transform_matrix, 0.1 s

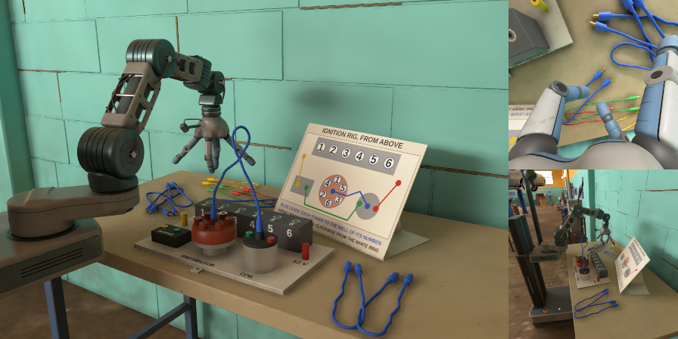R 631 34 123, -1 0 -100, 84 55 -1, 24, tips 0 -22 157, 124 0 138, 0 22 157, -124 0 138. Base. Camera -398 -1075 529, 71 65 -27, 67 -74 -2
matrix: -0.546 0.838 -0.008 0.631 0.838 0.546 -0.001 0.034 0.004 -0.007 -1.000 0.123; gripper: 0.024; thumb: 0.000 -0.022 0.157; index: 0.124 0.000 0.138; middle: 0.000 0.022 0.157; ring: -0.124 0.000 0.138
base: 0.000 0.000 0.000

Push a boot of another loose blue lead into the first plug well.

matrix: -0.543 0.840 -0.003 0.634 0.840 0.543 -0.003 0.034 -0.001 -0.004 -1.000 0.087; index: 0.124 0.000 0.139; middle: 0.000 0.021 0.157
